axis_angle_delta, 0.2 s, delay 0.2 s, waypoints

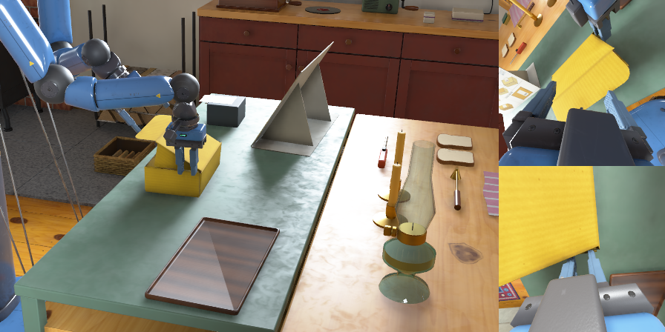R 560 -119 85, 1 6 -100, 100 -1 1, 25. L 426 1 179, 67 -1 -74, -62 -56 -55, 94. Base. Camera 980 -1730 819, -14 91 -40, 99 17 3

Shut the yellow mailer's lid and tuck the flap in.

right position: -0.3 0.0 -1.5; rotation: -0.58 0.81 0.11 0.9; gripper: 2.6
left position: 2.2 -0.2 -3.1; rotation: 0.01 0.98 0.20 2.1; gripper: 9.4
base: 0.0 0.0 -0.1
